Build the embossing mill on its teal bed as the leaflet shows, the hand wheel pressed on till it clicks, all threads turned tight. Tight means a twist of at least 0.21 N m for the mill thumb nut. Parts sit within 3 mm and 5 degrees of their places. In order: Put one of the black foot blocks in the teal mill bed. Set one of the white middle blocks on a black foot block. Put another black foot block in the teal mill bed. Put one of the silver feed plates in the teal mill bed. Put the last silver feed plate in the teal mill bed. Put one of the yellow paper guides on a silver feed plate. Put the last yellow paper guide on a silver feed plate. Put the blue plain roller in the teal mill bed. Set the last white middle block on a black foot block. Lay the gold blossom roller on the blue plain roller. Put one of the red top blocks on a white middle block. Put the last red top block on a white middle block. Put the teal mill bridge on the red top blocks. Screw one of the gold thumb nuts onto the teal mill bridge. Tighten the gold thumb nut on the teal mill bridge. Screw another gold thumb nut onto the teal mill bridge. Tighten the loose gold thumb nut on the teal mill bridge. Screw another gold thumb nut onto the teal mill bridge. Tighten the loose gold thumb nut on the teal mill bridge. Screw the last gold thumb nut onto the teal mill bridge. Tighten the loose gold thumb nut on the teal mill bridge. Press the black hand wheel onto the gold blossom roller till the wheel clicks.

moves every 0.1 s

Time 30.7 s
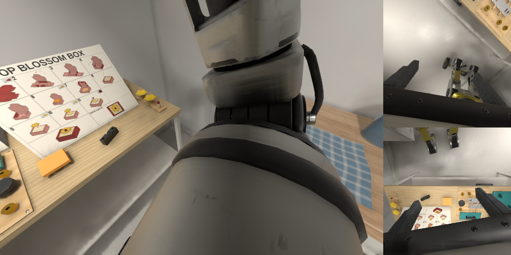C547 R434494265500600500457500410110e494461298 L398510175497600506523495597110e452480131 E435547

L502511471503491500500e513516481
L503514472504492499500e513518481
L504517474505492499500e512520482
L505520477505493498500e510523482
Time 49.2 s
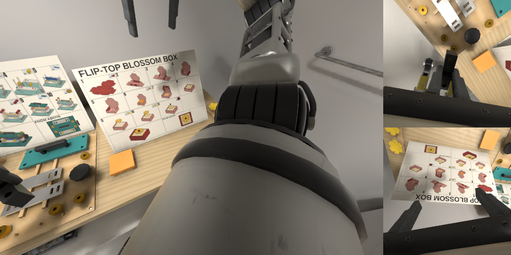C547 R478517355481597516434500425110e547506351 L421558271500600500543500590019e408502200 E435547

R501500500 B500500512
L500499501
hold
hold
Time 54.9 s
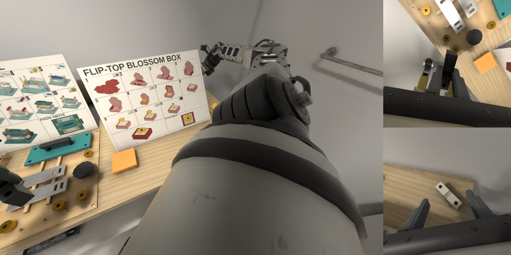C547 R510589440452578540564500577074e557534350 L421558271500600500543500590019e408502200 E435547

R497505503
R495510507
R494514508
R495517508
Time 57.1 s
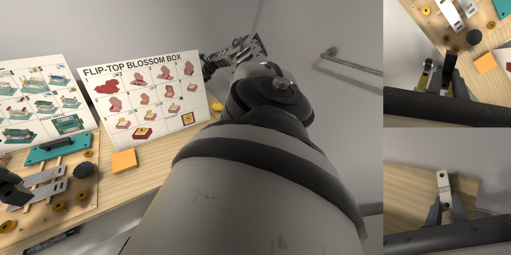C547 R508599443451578540564500577020e544530355 L421558271500600500543500590019e408502200 E435547

R503466497500500500500e527497492
R504462495
R505456494500499500500
R505451493
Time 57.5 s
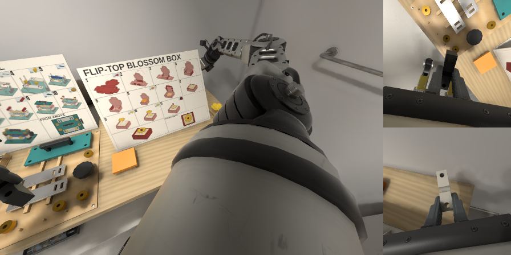C547 R509582441451578539563501578020e555530351 L421558271500600500543500590019e408502200 E435547

R504449490
R503449488500498499500
R502449486
R499450483500497500500
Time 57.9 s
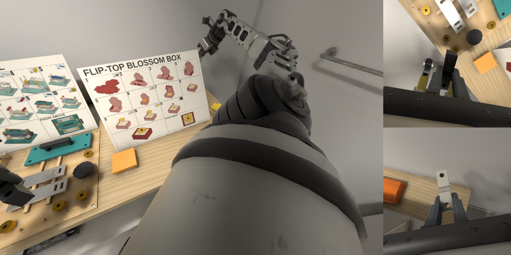C547 R510559435450578539562500579020e561532348 L421558271500600500543500590019e408502200 E435547

R496452479500497500500
R493454475500496500500
R489457470500495500500
R486461466500494499500
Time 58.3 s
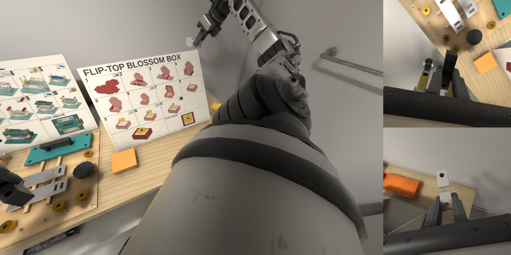C547 R507540424448577537558500582020e563532347 L421558271500600500543500590019e408502200 E435547

R482467462499494499500
R479473459499494500500e499503500
R476479456499494500500
R474484453500494500500
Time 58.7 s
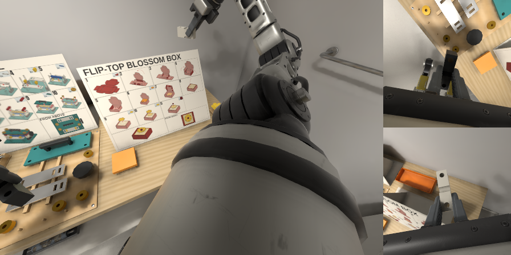C547 R499528407446577533552500586020e563532346 L421558271500600500543500590019e408502200 E435547

R472490452500494499500
R471495452499495499500
R470498452499495500500
R470500452499495500500
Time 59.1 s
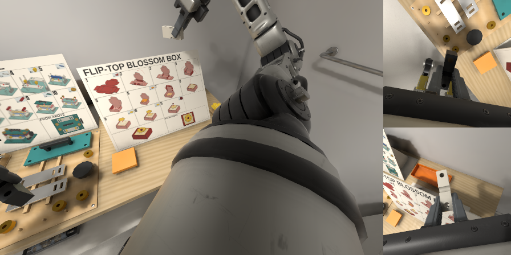C547 R487525387444577531547499588020e564532346 L421558271500600500543500590019e408502200 E435547

R470502452499496500500e494499503
R470503453499497500500
R472503455499497500500
R475504458
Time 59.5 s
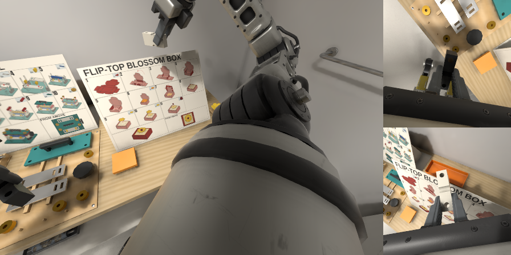C547 R475526367443577528544500590020e561531347 L421558271500600500543500590019e408502200 E435547

R478504464
R481503470
R488502482
R496501493
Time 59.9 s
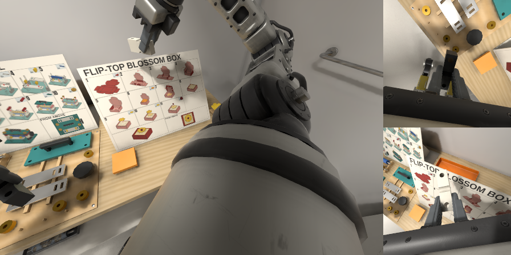C547 R469527357443578528544500590020e557528350 L421558271500600500543500590019e408502200 E435547

hold
hold
hold
E511499
E536495
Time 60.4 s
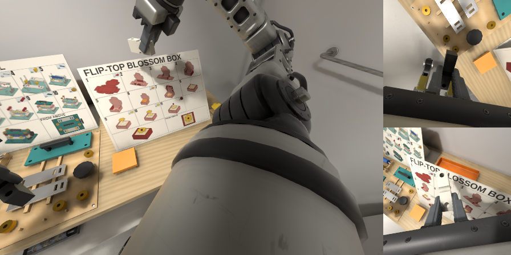C547 R470527357443578528544500590020e558528349 L421558272500600500544500590019e408502200 E436547

E570490
E603484
E628480
E643478
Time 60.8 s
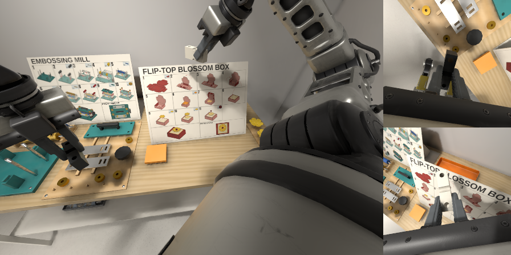C543 R518529360457578546574500568020e597529320 L441559297500600500574500568019e403503236 E457544

E645477
E635479
E613482
E580488
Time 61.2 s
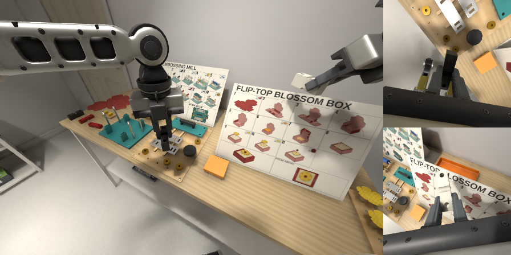C538 R587530328490578562599500515020e630531251 L488561319500600500599500515019e422505289 E491539

hold
hold
hold
hold
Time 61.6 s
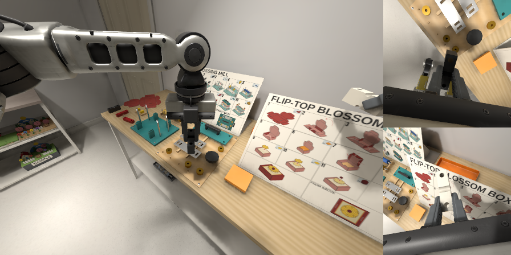C537 R600531314500578563600500500020e632531231 L502561320500600500600500500019e432505301 E500537

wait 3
B500500501
B500500507
B500500518
B500500529
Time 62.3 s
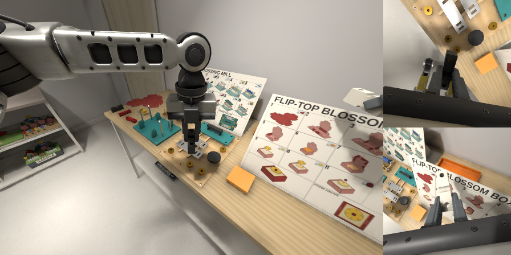C537 R601531313500578563600500500020e632531230 L502561320500600500600500500019e432505301 E500537

R499499501 L499500500 B500500539
R499499501500499500500 B500500547
L499500500 B499500556
R499500500 B499500563
